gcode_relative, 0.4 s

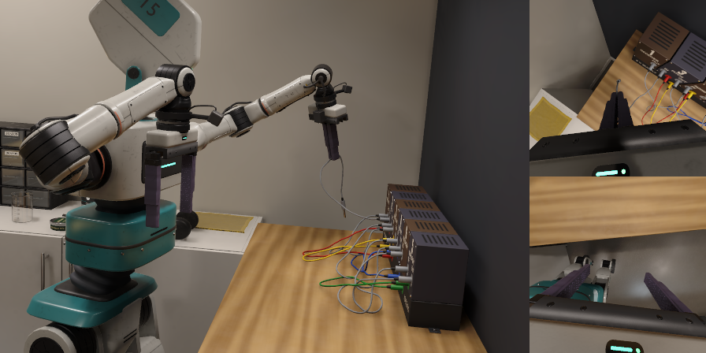R 280 -221 244, 0 0 -100, 0 -100 0, 128. L 400 643 269, 16 25 -96, 83 -55 0, 3. Base. Camera 849 -1320 552, -32 93 -18, 94 34 6

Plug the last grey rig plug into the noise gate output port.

T2 G91 G1 X-31.9 Y-5.1 Z-42.0 A-1.1 B0.8 C14.9 S0.0
